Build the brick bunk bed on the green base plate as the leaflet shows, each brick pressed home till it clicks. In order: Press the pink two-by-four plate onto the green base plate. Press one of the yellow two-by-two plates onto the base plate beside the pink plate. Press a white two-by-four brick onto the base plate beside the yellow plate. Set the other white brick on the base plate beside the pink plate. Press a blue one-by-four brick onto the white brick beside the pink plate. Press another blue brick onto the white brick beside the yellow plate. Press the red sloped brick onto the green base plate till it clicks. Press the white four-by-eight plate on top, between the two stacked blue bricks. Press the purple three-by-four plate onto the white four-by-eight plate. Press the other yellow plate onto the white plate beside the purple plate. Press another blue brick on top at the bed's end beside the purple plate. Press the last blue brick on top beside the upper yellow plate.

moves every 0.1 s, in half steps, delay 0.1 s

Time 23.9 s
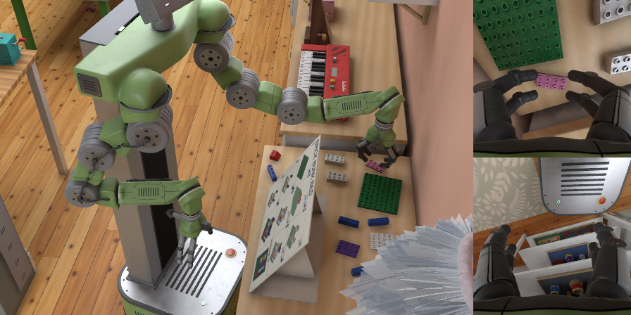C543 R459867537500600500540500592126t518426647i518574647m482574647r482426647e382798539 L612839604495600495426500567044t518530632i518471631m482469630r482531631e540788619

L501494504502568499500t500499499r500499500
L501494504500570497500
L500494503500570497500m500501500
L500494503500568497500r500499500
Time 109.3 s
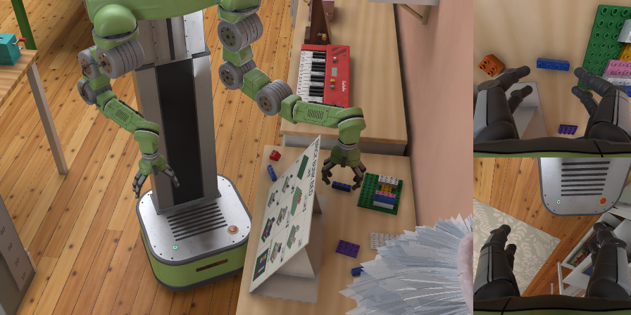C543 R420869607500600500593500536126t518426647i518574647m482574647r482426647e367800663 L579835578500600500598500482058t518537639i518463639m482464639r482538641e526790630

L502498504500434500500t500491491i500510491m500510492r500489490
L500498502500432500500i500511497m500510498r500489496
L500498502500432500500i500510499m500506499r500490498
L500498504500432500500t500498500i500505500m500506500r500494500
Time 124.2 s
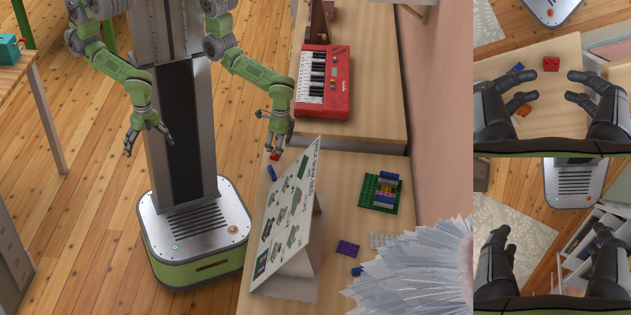C543 R420819607500600500593500536126t518426647i518574647m482574647r482426647e367750663 L531835620500600500543500591041t519528631i518471630m482472631r482528631e480766678

hold
L502520496500502500500
L503540494500504500500
L501542494
L500538498
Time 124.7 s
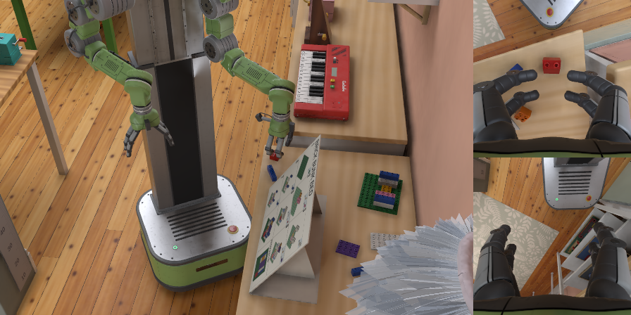C543 R419819607500600500593500536126t518426647i518574647m482574647r482426647e367750663 L531841619500600500544500590041t519528631i518471630m482472631r482528631e481768677

L502530500
L500522502t500496500i500502500m500503500r500497500
L500512500t500493500i500508500m500509500r500491500
L500506500t500494500i500512500m500511500r500489500
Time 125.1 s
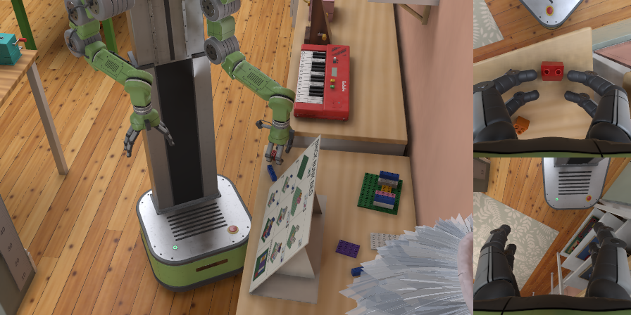C543 R420819607500600500593500536126t518426647i518574647m482574647r482426647e367750663 L531847619500600500544500590039t519527631i518472630m482473631r482527631e482768676

Lt500494500m500505500r500495500
Lt500504500i500499500m500505500r500495500
Lt500498497i500506496m500507496r500493496
L500502500t500492494i500515491m500515491r500485491
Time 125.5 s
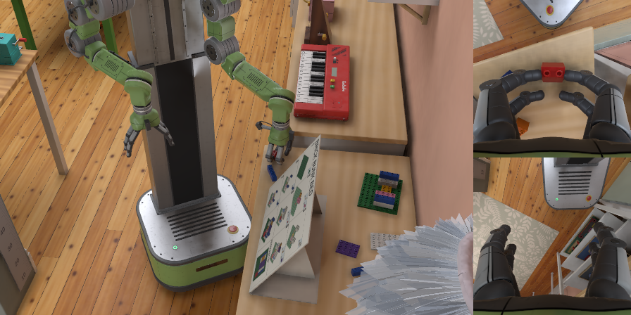C543 R419819607500600500593500536126t518426647i518574647m482574647r482426647e367750663 L531847619500600500544500590030t519524631i518478631m482481631r482519631e482768676

Lt500486493i500522488m500519488r500481488
Li500519490m500514491r500486491
L500498498t500484494i500523489m500510496r500489496
L500488498t500485494i500521490m500509497r500491497
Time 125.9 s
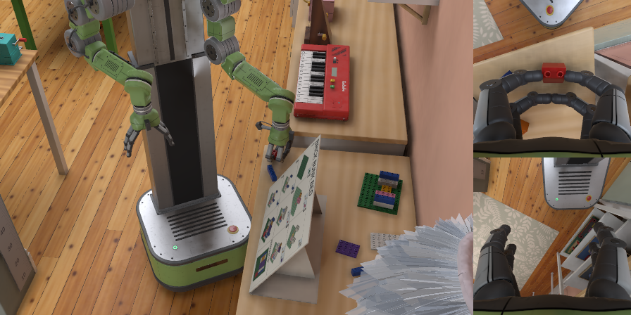C543 R420819607500600500593500536126t518426647i518574647m482574647r482426647e367750663 L531847619500600500544500590026t519522629i518480629m482493624r482507624e482768676

L500476500500502500500t500487495i500520491m500507499r500493498
L498454498500510500500t500490496i500517493m500504499r500496499
L497436492500522500500t500493497i500513495m500500501r500500501
L492440483500538502500t499494498i500510496m500498501r500502501
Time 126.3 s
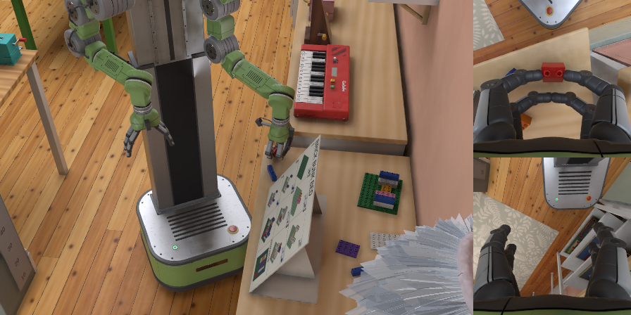C543 R420819607500600500593500536126t518426647i518574647m482574647r482426647e367750663 L530838618501600500552500586026t519522631i518480631m482494626r482507626e481767677

L488454477500552502500t499496498i500508497m500496502r500504502
L489462473500558500500i500507497m500495502r500505502
L486464475502556500500t500497498i500506498m500495502r500505502
L488464477502552500500t500497499i500505498m500496502
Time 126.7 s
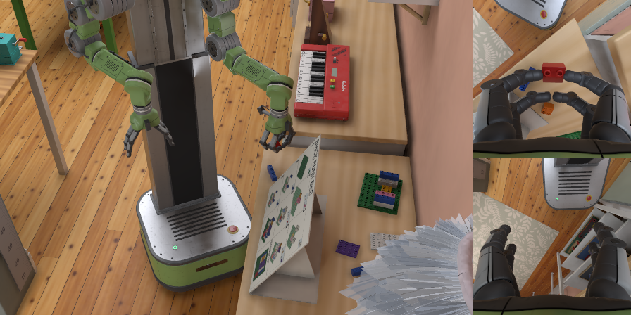C543 R420819607500600500593500536126t518426647i518574647m482574647r482426647e367750663 L528828613500600500582500558027t518523631i518480631m482489628r482511628e485766677

L490466477500546500500i500504498r500503501
L490474479500532500500t500497499i500504499m500498501
L491484485500518502500
L497494492500508502500t500496498i500506498m500501500r500499500
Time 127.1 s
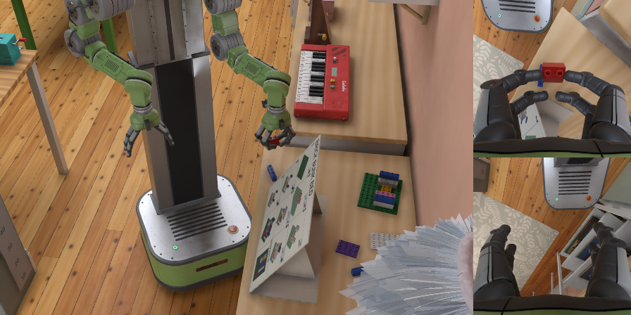C543 R420819607500600500593500536126t518426647i518574647m482574647r482426647e367750663 L526823609501600500593499536028t518523631i518480631m482487629r482514629e487765676

Lt500494498i500508497m500503499r500497499
L500500500t500494497i500510495m500504498r500496498
Lm500504498r500496498
Li500509496m500502499r500498499
